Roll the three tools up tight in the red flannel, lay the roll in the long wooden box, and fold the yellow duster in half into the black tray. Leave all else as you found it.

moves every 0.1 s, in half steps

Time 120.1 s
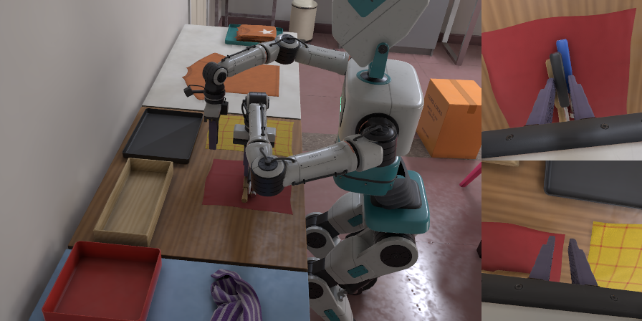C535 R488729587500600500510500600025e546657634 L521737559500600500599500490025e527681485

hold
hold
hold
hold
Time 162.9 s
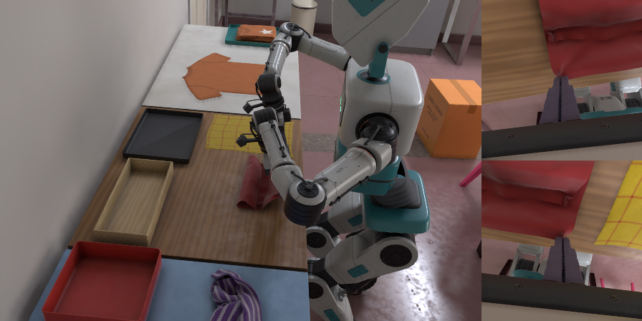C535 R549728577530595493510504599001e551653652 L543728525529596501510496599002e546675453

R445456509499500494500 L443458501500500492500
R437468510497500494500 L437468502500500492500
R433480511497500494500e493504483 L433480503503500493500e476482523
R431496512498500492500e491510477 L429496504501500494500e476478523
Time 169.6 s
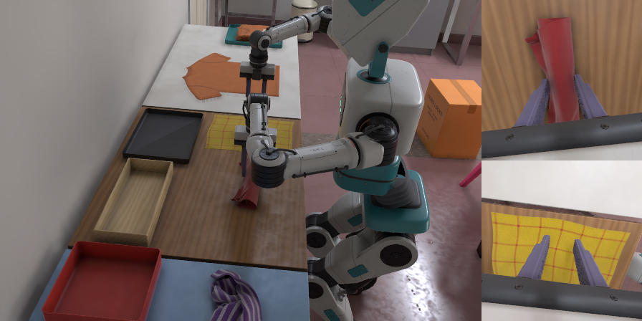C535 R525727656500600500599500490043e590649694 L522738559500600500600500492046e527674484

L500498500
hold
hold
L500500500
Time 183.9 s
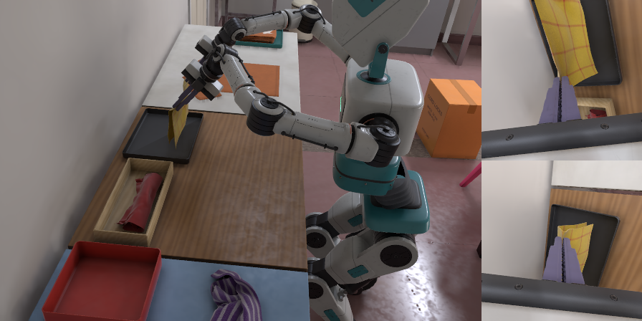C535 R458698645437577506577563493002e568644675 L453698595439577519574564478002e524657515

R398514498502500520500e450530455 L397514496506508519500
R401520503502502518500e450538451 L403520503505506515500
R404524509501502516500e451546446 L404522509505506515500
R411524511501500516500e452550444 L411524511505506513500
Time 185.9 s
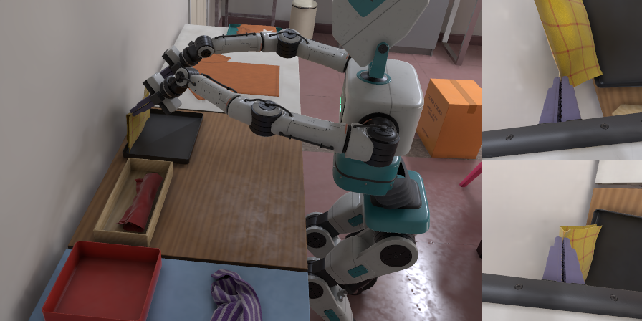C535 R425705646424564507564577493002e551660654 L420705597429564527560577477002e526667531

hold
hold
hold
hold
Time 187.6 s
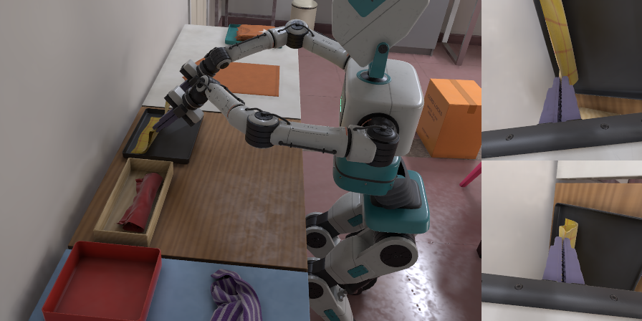C535 R445720644431572507571570493002e559656669 L440720595433572518570569482002e523669518

R552554496499500494500 L552552494499490494500
R550552494499500494500 L550550494499492494500
R549550492499500494500e514502518 L550550494499492494500
R548548495499500494500e514506518 L548548495499492494500
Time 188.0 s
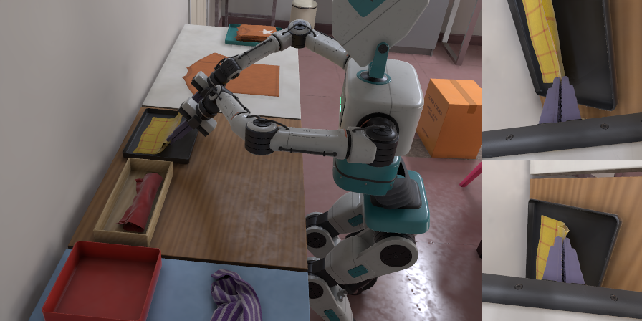C535 R456732643434575506574567492002e563658675 L451731594435575513573567486002e523673515

R540540496e512522520 L540542494499492496500
R532534496499500496514e512530520 L532532496499494496514
R518518498 L518518498
R508506498 L508508500
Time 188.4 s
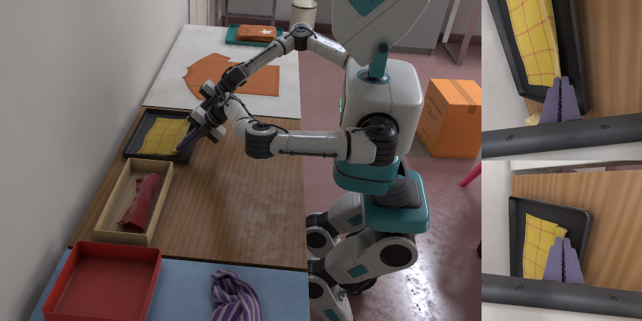C535 R463738643435576506576565492002e565662679 L458738593436576510575565489007e523676515

hold
hold
hold
hold
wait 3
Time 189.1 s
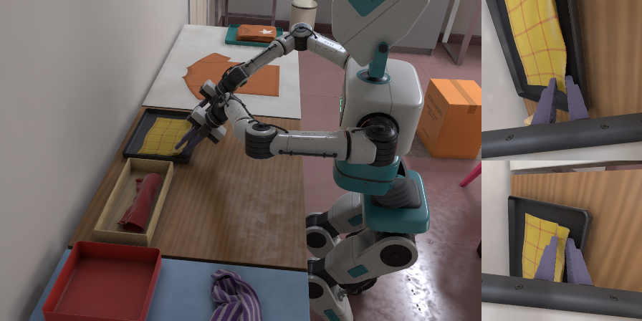C535 R464738642435576506576565492016e565662679 L458739593436576510576565489016e523676515

R510484500 L510482498
R522466498500500498503 L522464496500500500503
R530450498 L529450492
R533440500500500500515 L531440490498498500515
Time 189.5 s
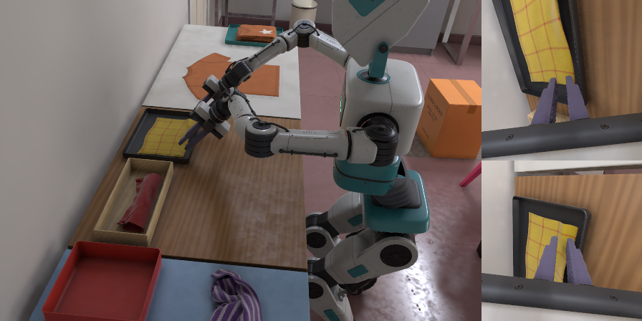C535 R468732642436577506576564492016e569659681 L462732592436576510575565489016e523672513

R534424506e535460522 L532424486e500454482
R537410511502500500524e541454521 L535410481500500498528e499446476
R539404513e543458520 L534404477e502448471
R537410511500500498506e540464519 L533410479500500498506e508452476
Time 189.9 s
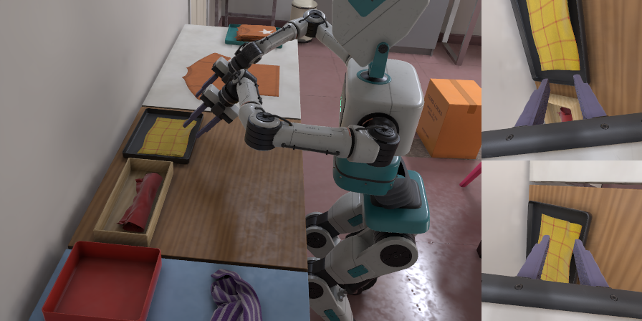C535 R476713644435576506576565492044e577650686 L470713588436576510576565489044e523662507

R527428511e533470512 L523428483
R518452507 L516452489
R509478502 L507478495
hold
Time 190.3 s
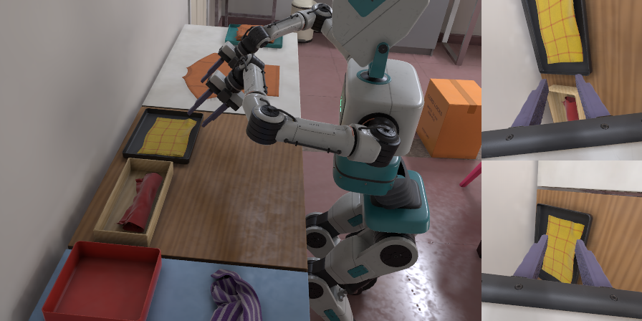C535 R480702646436577506576564492050e582646688 L474702585436577509576564489050e524656505

hold
hold
hold
hold
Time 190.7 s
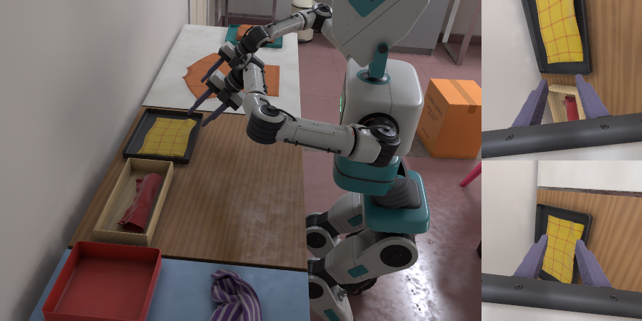C535 R480702646436577506576564492050e582646688 L473702585437577509576564489050e524656505

hold
hold
hold
hold
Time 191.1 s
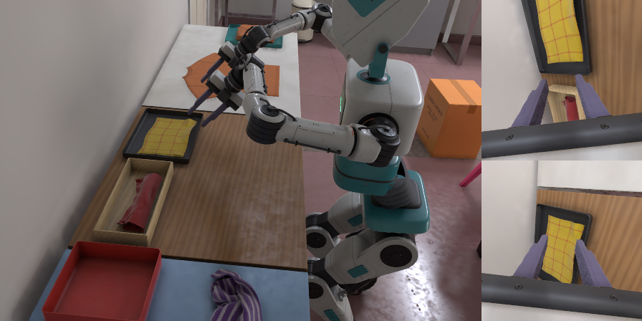C535 R480702646436577506576564492050e582646688 L473702585437577509576564489050e524656505

done
